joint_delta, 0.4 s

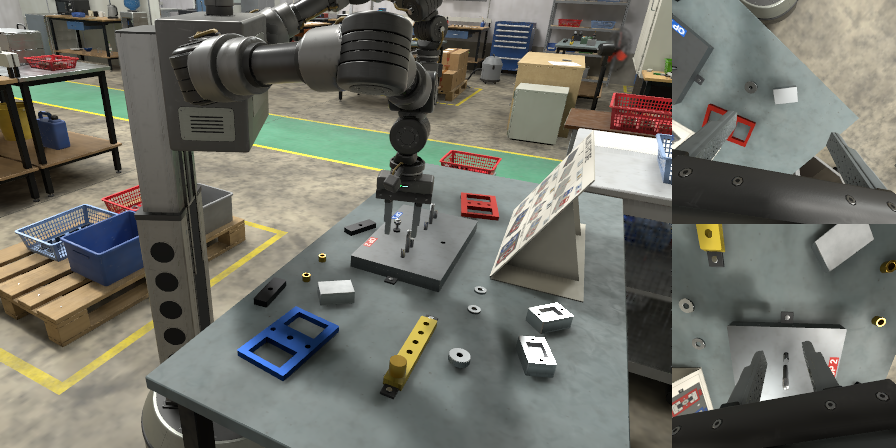R joints 105 41 -118 117 -69 2 87, 463 -288 972, 0 0 -100, -97 23 0, 44. L joints 122 25 -125 86 -72 30 146, 585 271 1125, 0 0 -100, 0 100 0, 110. Torso joints 790. Base. Camera 309 -1200 1422, 2 90 -44, 100 0 3

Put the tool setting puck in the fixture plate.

R535643457476484505332500 L501500500500500500500500 B500500500
